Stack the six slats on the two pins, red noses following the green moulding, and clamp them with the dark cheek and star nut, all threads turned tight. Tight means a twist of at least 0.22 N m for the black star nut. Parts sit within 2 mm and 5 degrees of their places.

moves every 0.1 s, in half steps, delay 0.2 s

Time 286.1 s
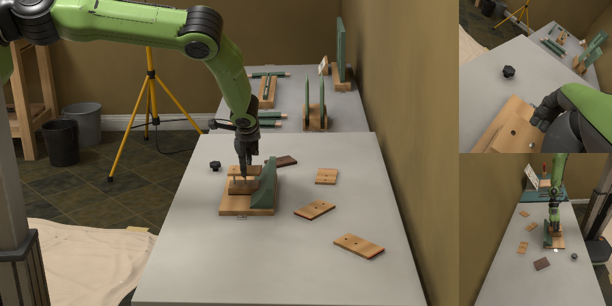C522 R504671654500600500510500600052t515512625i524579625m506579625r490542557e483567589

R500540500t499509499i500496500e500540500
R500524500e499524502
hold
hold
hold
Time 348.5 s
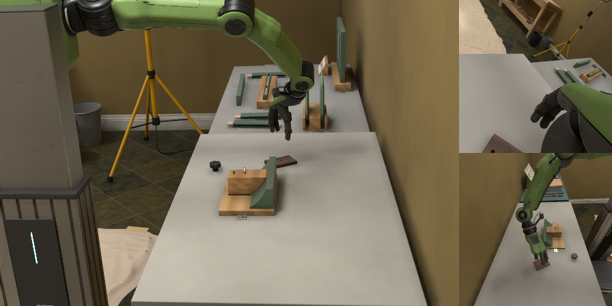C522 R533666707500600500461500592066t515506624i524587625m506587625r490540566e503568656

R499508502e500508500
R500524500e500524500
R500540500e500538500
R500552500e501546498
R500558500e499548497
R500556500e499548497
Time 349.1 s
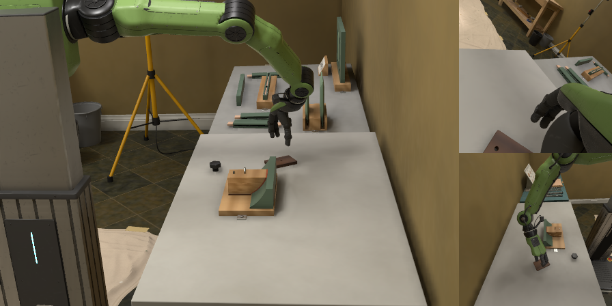C522 R532673707500600500462500592066t515506624i524587625m506587625r490540566e503575656

R501552503e500546500
R503550504e500546500
R503546504e499546502
R502536501e500544504
R502520501e500526504
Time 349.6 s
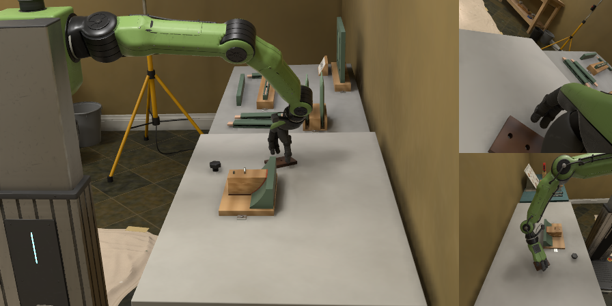C522 R532686707501600500462500593066t515506624i524587625m506587625r490540566e503588656

hold
Ri499501500
Rm500501501
hold
Rt500503500i500499500m500499501
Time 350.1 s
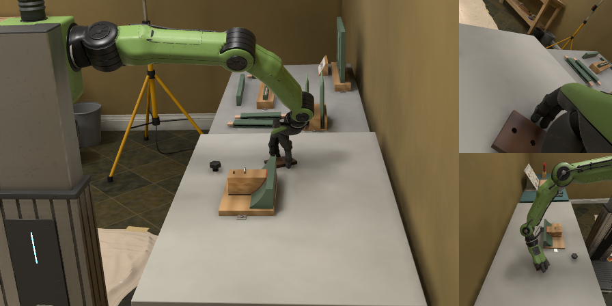C522 R533688708500600500461500592066t515506624i523587625m506587625r490540566e503591657

Rt500506500i500495500m500495500
hold
Rt500506500i500495500
Ri500495500m500495500
Rt500506500i500495500
Rm500495500
Rt500505500i500495500m500495500
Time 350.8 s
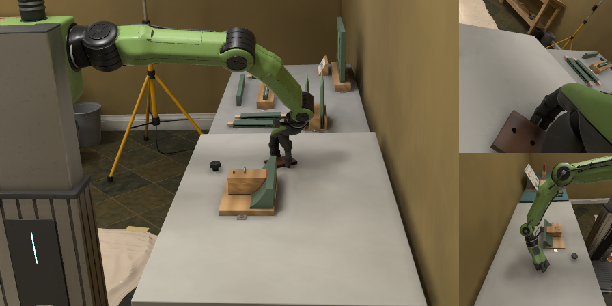C522 R533688708500600500461500592057t515510624i524582625m506582625r490540566e503591657

Rt500501500i500495500m500500501
Ri500495500m500501500
Rt500502500i500499500m500499500
Rt500507500i500498500m500497500r500500499
Rt500510500i500497500m500496500r500500497
hold
Ri500496499m500495499r500500497
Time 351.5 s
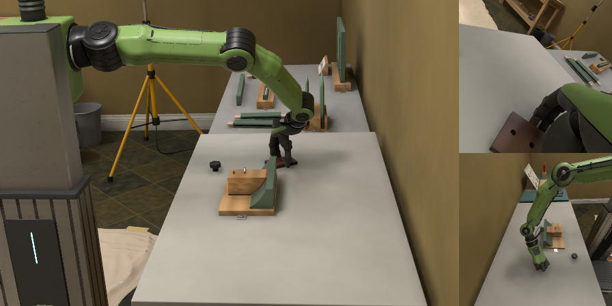C522 R532688708500600500461499592053t515511624i524579626m506579625r490540565e503591657

Ri499495499r500500497
hold
Rr500500497
R499502497
R499492497i500496500r500501497e499490497
R499480497e499476497
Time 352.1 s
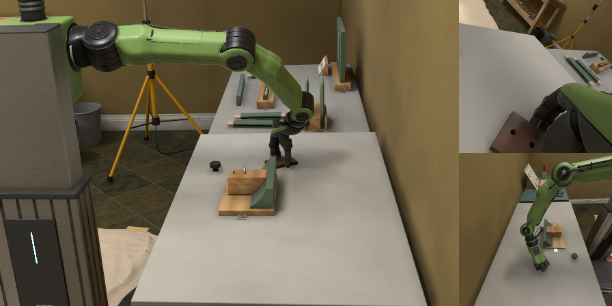C522 R533688708500600500461500592052t515512625i523579625m507579625r490541560e503591657

R498464499e501462498
R498452499r500501499e500456500
R498442499e501452503
R498442499e500450504
R497446501e501452503
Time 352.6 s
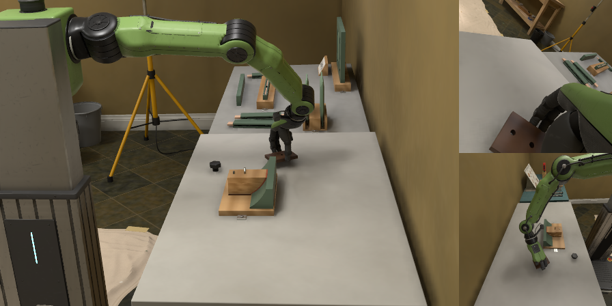C522 R533680707499600500461500592052t515512625i524579625m507579625r490542557e503581657

R496450498e499452502
R496448498e499452502
R496448498e499454502
R496450498e500454500
R496450498e499454502
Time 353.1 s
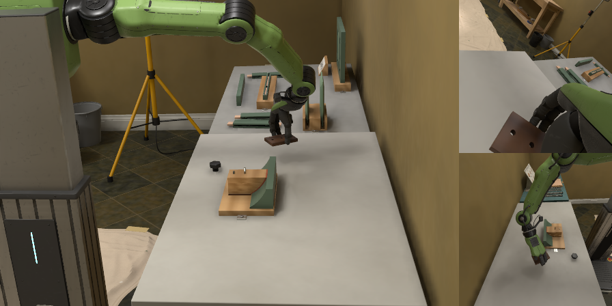C522 R533667708498600500461499592052t515512625i524579625m507579625r490542557e503569657

R496450498e500454500
R496448498e499452502
R496450498e499454502
R496448498e499452502
R496450498e500454500
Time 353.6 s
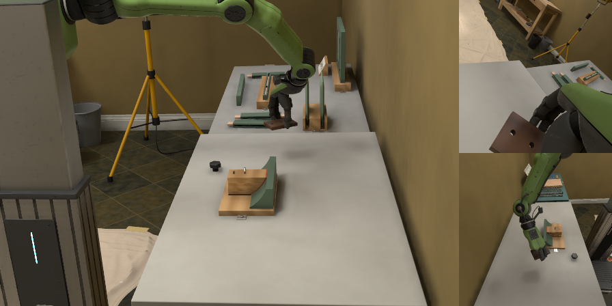C522 R533654708498600500461499592052t515512625i524579625m507579625r490542557e503556657

R496450498e500454500
R496454498e500454500
R496464498e499456497
R498476499e499470497
hold
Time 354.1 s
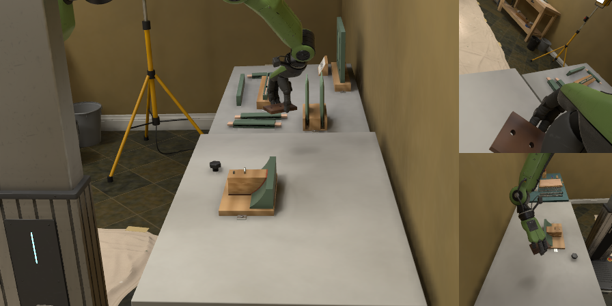C522 R533643708499600500461499592052t515512625i524579625m507579625r490542557e503544657

hold
hold
hold
Rt501509499
B499500499
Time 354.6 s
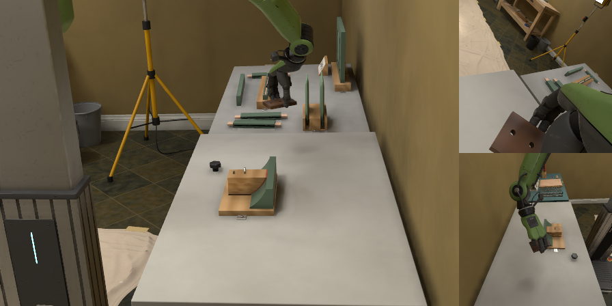C522 R533641708500600500461500592052t515512625i524579625m507579625r490542557e503543657

R498498499 B492500493
B478500481
R501498494 B462501468
B451502457
B446502453
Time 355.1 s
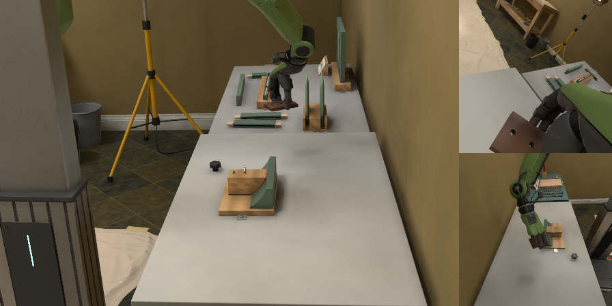C522 R534641694499600499465501594052t515512624i524579625m507579625r490542557e502543643

R496496489 B449502457
B459502466
R499500513 B474501479
hold
R501502516
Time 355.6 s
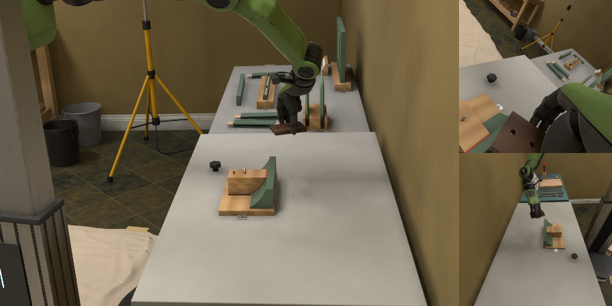C522 R534640646500600501479499598052t515512624i524579625m507579625r490542557e496543603

hold
hold
hold
hold
hold
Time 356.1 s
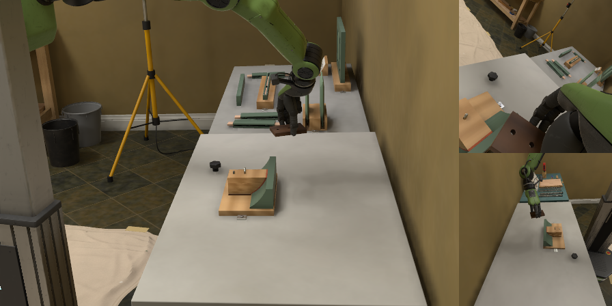C522 R534641648500600500478500598052t515512624i524579625m507579625r490542557e496543603

hold
R473530511500508500500
R442556515500518500500
R423566515502524501500
R418558515500524500500
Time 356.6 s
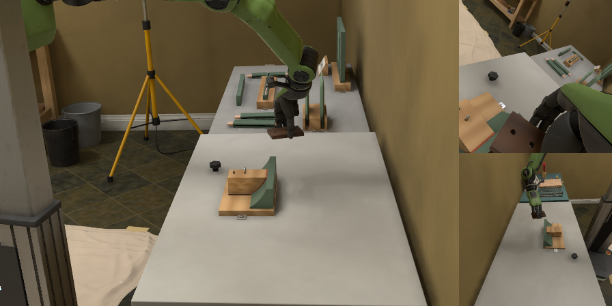C522 R528647650499600500484500599052t515512624i524579625m507579625r490542557e495545601

R413552517500526500500
R414546515500526500500
R429532511500520500500
R451518506498514499500
R475508502
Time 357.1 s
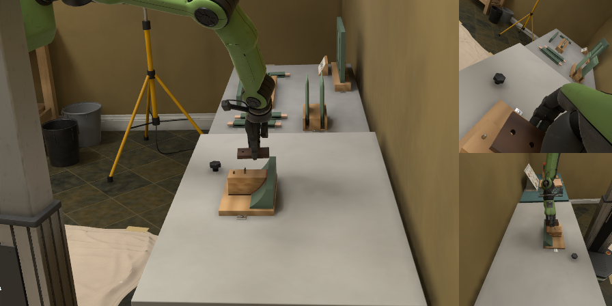C522 R507659653500600500506500600052t515512624i524579625m507579625r490542557e491552592

R493502501500502500500
hold
hold
R500500500
R498508499e498510499
